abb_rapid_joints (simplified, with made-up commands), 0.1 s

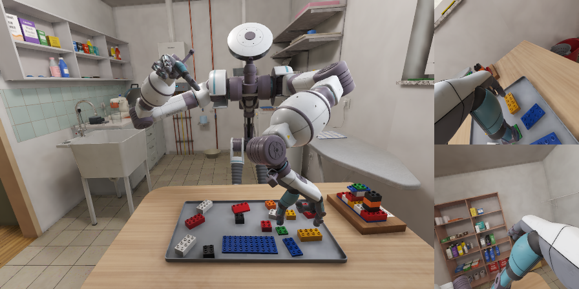R joints 68 65 -16 136 -137 66 -86, 667 -251 495, 61 58 -54, 79 -47 39, 119, tips 21 -14 152, 30 130 154, 6 130 155. L joints 120 13 -120 66 90 -96 142, 833 116 66, -8 -6 -100, 6 -100 5, 60, tips 21 -3 153, 22 -112 155, 9 -54 93. Torso joints 469. Camera 1380 -53 482, -95 -12 -29, -11 99 -5
T_ROB_R: MoveAbsJ [67.8,64.8,-15.8,135.6,-137.1,66.1,-85.9], v10, fine, tool0;
T_ROB_R: g_MoveTo 119.0;
T_ROB_R: Set_thumb [21.3,-13.6,151.9];
T_ROB_R: Set_index [30.0,129.6,153.6];
T_ROB_R: Set_middle [5.7,130.3,154.5];
T_ROB_L: MoveAbsJ [119.9,13.3,-120.0,66.2,90.1,-96.2,142.1], v10, fine, tool0;
T_ROB_L: g_MoveTo 60.0;
T_ROB_L: Set_thumb [21.4,-2.7,153.2];
T_ROB_L: Set_index [21.5,-111.9,155.1];
T_ROB_L: Set_middle [8.8,-54.2,92.6];
Set_torso [468.5];

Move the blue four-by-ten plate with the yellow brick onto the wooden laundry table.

T_ROB_L: MoveAbsJ [120.0,14.1,-121.0,66.4,89.0,-97.8,141.3], v150, fine, tool0;
T_ROB_L: g_MoveTo 60.5;
T_ROB_L: Set_thumb [21.6,-2.6,153.2];
T_ROB_L: Set_index [21.4,-112.4,154.2];
T_ROB_L: Set_middle [8.8,-54.2,92.5];
